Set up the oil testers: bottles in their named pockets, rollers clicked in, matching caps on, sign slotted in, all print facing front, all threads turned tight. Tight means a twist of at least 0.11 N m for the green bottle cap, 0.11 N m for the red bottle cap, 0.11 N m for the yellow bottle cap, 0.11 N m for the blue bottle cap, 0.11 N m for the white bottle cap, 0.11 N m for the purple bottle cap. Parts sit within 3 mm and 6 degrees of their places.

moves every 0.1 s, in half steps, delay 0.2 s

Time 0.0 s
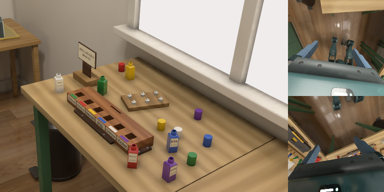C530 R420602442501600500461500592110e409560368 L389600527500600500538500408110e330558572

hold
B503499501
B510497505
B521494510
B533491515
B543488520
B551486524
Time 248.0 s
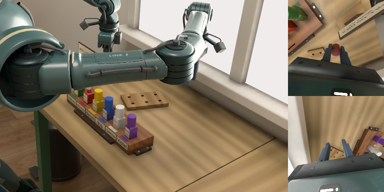C530 R544638521500600500452500412038e523591448 L476652568500600501505499600025e408576592

L477486418499386502500
L477488418500386500500e520456469
L477488418500386500500e521452463
L477490418500386500500
L478494421500388500500
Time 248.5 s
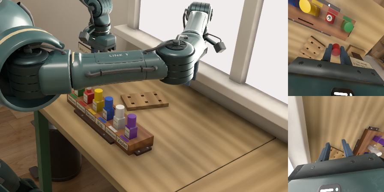C530 R544638521500600500452500412038e523591448 L470647547499600501419499558025e412565586

L482498431501406498500
L487502446499428497500
L493506471498458499500
L498508490
L501508498500496500500
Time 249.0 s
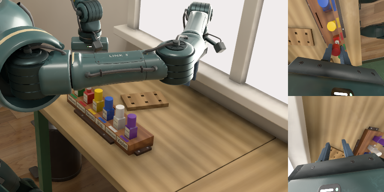C530 R544638521500600500452500412038e523591448 L465646530500600501402501481025e417555575

hold
hold
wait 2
L498508499499500502500
L498516499
L498522499497500501500
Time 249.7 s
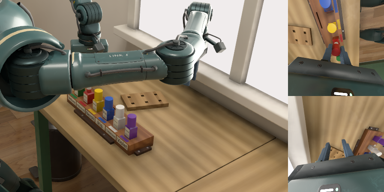C530 R544638521500600500452500412038e523591448 L465648529500600501402500478025e418554574

L500524500
L500526500
L500524500500508500500
L500514500500548500500
L500506500500590500500
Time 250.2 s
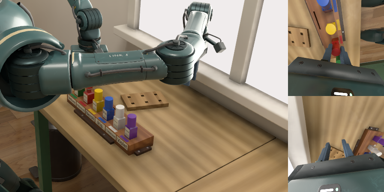C530 R544638521500600500452500412038e523591448 L465653529499600499403499478025e421557574

L500504500498612499500e498524519
L500504500498618499500
L500504500498620499500
L503504499498622499500
L503504499498620499500
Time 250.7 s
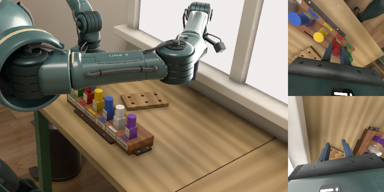C530 R544638521500600500452500412038e523591448 L465655529499600500412499548025e421562577

L503504499498620499500e499522513
L503504499497620497500
L503504499496620498500
L503504499496620498500
L501504498496620498500e498518510
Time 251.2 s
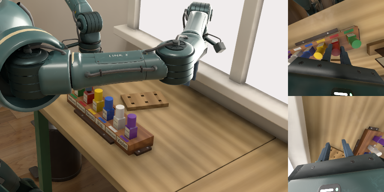C530 R544638521500600500452500412038e523591448 L465655529499600501499499600025e421569581

L501504498496620498500
L502504496498622499500
L502504496498620499500
L502504496496620498500e499520506
L501504498496622500500
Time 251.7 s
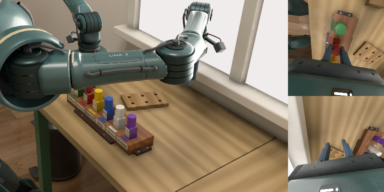C530 R544638521500600500452500412038e523591448 L465655530499600501587501550025e421573583

L501504498497620501500
L499504497498620499500e501514503
L499504497498620499500
L499504497497620501500
L499504497497620501500
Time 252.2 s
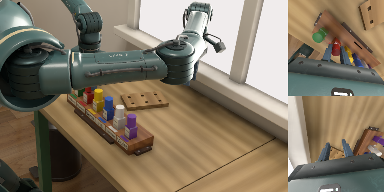C530 R544638521500600500452500412038e523591448 L465655529499600501586501449025e420577585

L499504497497620501500e498512505
L498504499498620499500
L498504499500620500500
L498504499499614502510
L498504499499572502508
